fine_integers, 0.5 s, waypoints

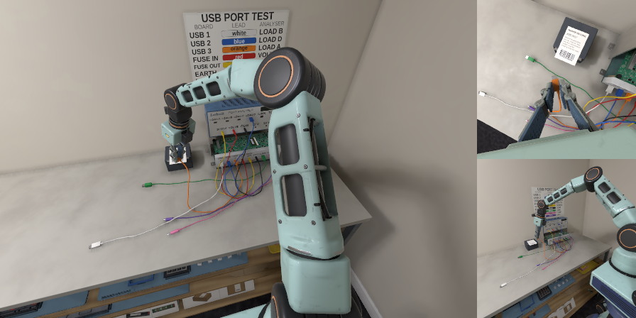R 639 202 1033, 24 21 -95, 63 -78 -1, 15. Base. Camera 1 115 1554, 72 -18 -67, -24 -97 0
63886,20207,103277,-28223,-9914,-4543,1472,0,0,0

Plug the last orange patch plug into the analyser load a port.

73619,4114,109408,-30911,-971,-5002,0,5,-1,-1
